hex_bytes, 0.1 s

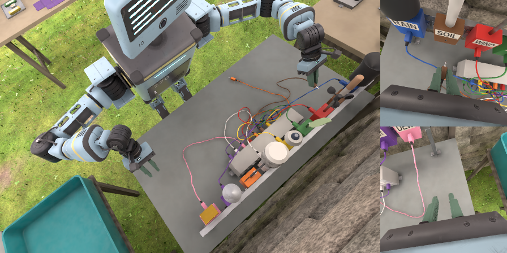R -272 759 150, 31 87 -39, -78 -1 -63, 26. L 421 769 514, 30 87 -40, -80 -1 -61, 13. Base. Camera 972, -14 90 40, 99 16 0

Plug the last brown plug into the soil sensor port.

800800800800800800C428667FE875800800800FFF800800800
